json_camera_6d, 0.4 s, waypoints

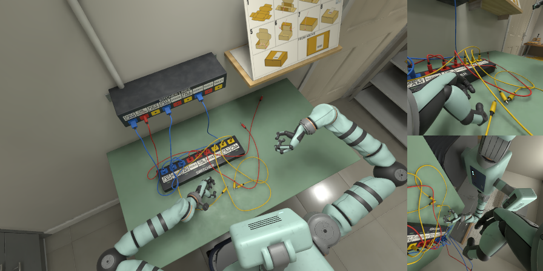R 276 26 801, -82 6 57, -25 86 -45, 13, tips 14 21 90, 15 57 92, 5 37 62. L 55 243 940, 76 24 60, 8 88 -46, 15, tips 14 -20 91, 14 -59 92, 5 -37 63. Base. Camera 1806, -3 -47 -88
{"right": {"position": [0.276, 0.026, 0.801], "rotation": [0.514, 0.506, 0.693, -0.247, 0.861, -0.445], "gripper": 0.013, "thumb": [0.014, 0.021, 0.090], "index": [0.015, 0.057, 0.092], "middle": [0.005, 0.037, 0.062]}, "left": {"position": [0.055, 0.243, 0.940], "rotation": [0.639, -0.403, -0.655, 0.083, 0.883, -0.462], "gripper": 0.015, "thumb": [0.014, -0.020, 0.091], "index": [0.014, -0.059, 0.092], "middle": [0.005, -0.037, 0.063]}, "base": [0.000, 0.000, 0.000]}

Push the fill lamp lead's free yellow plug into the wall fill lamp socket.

{"right": {"position": [0.276, 0.026, 0.801], "rotation": [0.514, 0.506, 0.693, -0.247, 0.861, -0.445], "gripper": 0.013, "thumb": [0.015, 0.022, 0.090], "index": [0.015, 0.058, 0.092], "middle": [0.005, 0.037, 0.062]}, "left": {"position": [0.086, 0.252, 0.962], "rotation": [0.640, -0.425, -0.640, 0.114, 0.876, -0.468], "gripper": 0.016, "thumb": [0.014, -0.019, 0.090], "index": [0.014, -0.060, 0.092], "middle": [0.005, -0.037, 0.063]}, "base": [0.000, 0.000, 0.000]}
